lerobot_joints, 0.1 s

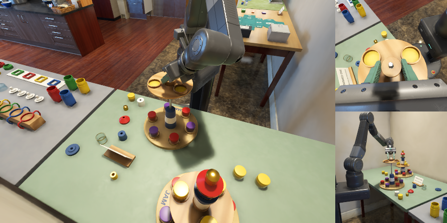R joints -46 36 88 -23 94 -28, 423 166 292, -12 -67 -73, -98 18 0, 46. Torso joints 458. Base. Camera 799 498 626, -51 -48 -72, -66 75 -3
{"j1.pos": -45.9, "j2.pos": 35.9, "j3.pos": 87.8, "j4.pos": -22.5, "j5.pos": 93.8, "j6.pos": -27.7, "grip.pos": 42, "t1.pos": 457.9, "forward.pos": 0.0, "left.pos": 0.0, "turn_left.pos": 0.0}

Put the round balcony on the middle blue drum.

{"j1.pos": -46.0, "j2.pos": 40.6, "j3.pos": 90.4, "j4.pos": -22.4, "j5.pos": 86.9, "j6.pos": -24.9, "grip.pos": 31, "t1.pos": 457.9, "forward.pos": 0.0, "left.pos": 0.0, "turn_left.pos": 0.0}
